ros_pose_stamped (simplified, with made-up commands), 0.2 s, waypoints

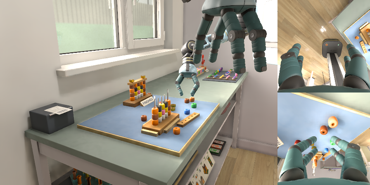R 253 -359 72, 24 41 -88, -86 51 0, 34, tips 19 -25 131, 19 25 132, -19 25 131, -19 -25 131. L 446 184 289, 0 0 -100, 0 -100 0, 112, tips 19 66 131, 19 -66 131, -19 -66 131, -19 66 131. Base. Camera 684 526 337, -21 -94 -26, -97 23 -4
right_pose: {position: {x: 0.2529, y: -0.3593, z: 0.0723}, orientation: {x: -0.482, y: 0.842, z: 0.121, w: 0.213}}
right_gripper: {position: 0.0342}
right_thumb: {thumb_x: 0.0186, thumb_y: -0.0250, thumb_z: 0.1313}
right_index: {index_x: 0.0186, index_y: 0.0254, index_z: 0.1316}
right_middle: {middle_x: -0.0186, middle_y: 0.0249, middle_z: 0.1312}
right_ring: {ring_x: -0.0186, ring_y: -0.0248, ring_z: 0.1311}
left_pose: {position: {x: 0.4459, y: 0.1845, z: 0.2890}, orientation: {x: -1.000, y: 0.000, z: 0.001, w: 0.000}}
left_gripper: {position: 0.1117}
left_thumb: {thumb_x: 0.0186, thumb_y: 0.0661, thumb_z: 0.1310}
left_index: {index_x: 0.0186, index_y: -0.0661, index_z: 0.1311}
left_middle: {middle_x: -0.0186, middle_y: -0.0661, middle_z: 0.1310}
left_ring: {ring_x: -0.0186, ring_y: 0.0661, ring_z: 0.1310}
base: {forward: 0.0000, left: 0.0000, turn_left: 0.000}

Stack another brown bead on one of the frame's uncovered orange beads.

right_pose: {position: {x: 0.2524, y: -0.3590, z: 0.0638}, orientation: {x: -0.482, y: 0.842, z: 0.121, w: 0.212}}
right_gripper: {position: 0.0340}
right_thumb: {thumb_x: 0.0186, thumb_y: -0.0258, thumb_z: 0.1313}
right_index: {index_x: 0.0186, index_y: 0.0256, index_z: 0.1315}
right_middle: {middle_x: -0.0186, middle_y: 0.0242, middle_z: 0.1314}
right_ring: {ring_x: -0.0186, ring_y: -0.0246, ring_z: 0.1310}
left_pose: {position: {x: 0.4458, y: 0.1845, z: 0.2891}, orientation: {x: -1.000, y: 0.000, z: 0.000, w: 0.000}}
